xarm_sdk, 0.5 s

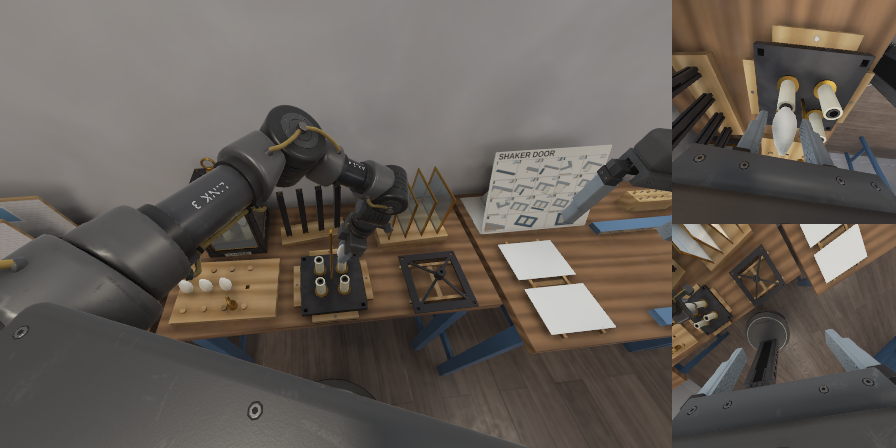R 427 -309 506, 0 0 -100, 0 -100 0, 110. L 511 96 134, -8 32 -94, -98 -22 0, 45. Base. Head 14 52. Camera 122 18 775, 60 15 -79, 25 -97 0
right.set_servo_cartesian([426.9, -308.9, 506.3, -180.0, 0.0, 0.0])
right.set_gripper_position(850)
left.set_servo_cartesian([511.4, 95.6, 133.6, 179.7, 19.2, -77.7])
left.set_gripper_position(351)
base.move(0.0, 0.0, 0.0)
head.move(14.3, 52.0)

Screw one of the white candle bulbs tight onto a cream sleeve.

right.set_servo_cartesian([427.6, -308.6, 506.1, -180.0, 0.0, 0.0])
left.set_servo_cartesian([511.9, 97.7, 133.1, 179.7, 19.3, -9.6])
base.move(-0.1, 0.0, 0.0)
